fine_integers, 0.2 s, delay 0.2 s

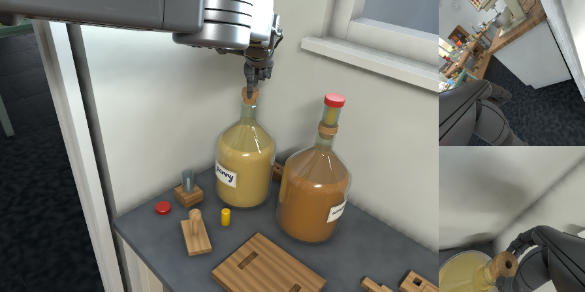R 633 -427 339, 0 1 -100, 99 12 0, 35, tips 13 15 104, 20 63 105, 5 62 105, -8 34 48, -18 34 44. L 368 181 359, 0 0 -100, -100 0 0, 81, tips 13 10 103, 18 -89 104, 3 -90 105, -11 -90 102, -24 -88 86. Base. Camera -149 -579 714, 79 23 -57, 30 -95 3
63289,-42743,33877,-20812,-23518,-107,3480,1287,1531,10433,1964,6310,10525,514,6231,10487,-813,3443,4785,-1814,3440,4363,36844,18099,35878,22207,-22213,-31,8060,1264,1030,10331,1775,-8901,10426,330,-8950,10525,-1057,-9013,10209,-2367,-8786,8575,0,0,0

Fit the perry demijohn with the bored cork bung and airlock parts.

63279,-42737,32695,-20825,-23520,-113,1982,1377,3009,10157,1883,5503,10397,512,5489,10296,-822,3410,4840,-1750,3355,4420,36835,18095,35878,22204,-22211,-18,8060,1264,1030,10331,1776,-8901,10426,330,-8950,10525,-1057,-9012,10209,-2367,-8786,8575,9,-4,5
